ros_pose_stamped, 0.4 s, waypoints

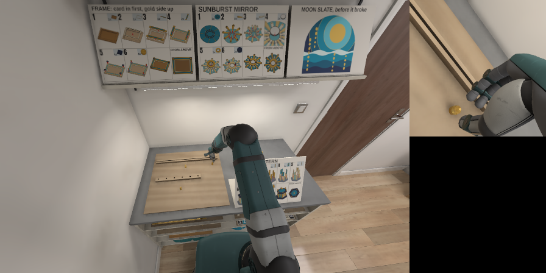R 654 119 901, -18 -10 -98, 94 27 -20, 21, tips 15 28 125, 24 64 125, 6 65 126. Base. Camera 23 174 1706, 74 1 -68, 1 -100 0
pose: {position: {x: 0.6537, y: 0.1191, z: 0.9013}, orientation: {x: -0.598, y: -0.795, z: 0.096, w: 0.040}}
gripper: {position: 0.0213}
thumb: {thumb_x: 0.0154, thumb_y: 0.0285, thumb_z: 0.1247}
index: {index_x: 0.0236, index_y: 0.0644, index_z: 0.1254}
middle: {middle_x: 0.0065, middle_y: 0.0651, middle_z: 0.1255}
base: {forward: 0.0000, left: 0.0000, turn_left: 0.000}

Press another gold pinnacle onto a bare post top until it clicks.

pose: {position: {x: 0.6546, y: 0.1200, z: 0.8711}, orientation: {x: -0.598, y: -0.795, z: 0.096, w: 0.040}}
gripper: {position: 0.0211}
thumb: {thumb_x: 0.0155, thumb_y: 0.0284, thumb_z: 0.1247}
index: {index_x: 0.0236, index_y: 0.0637, index_z: 0.1253}
middle: {middle_x: 0.0064, middle_y: 0.0644, middle_z: 0.1255}
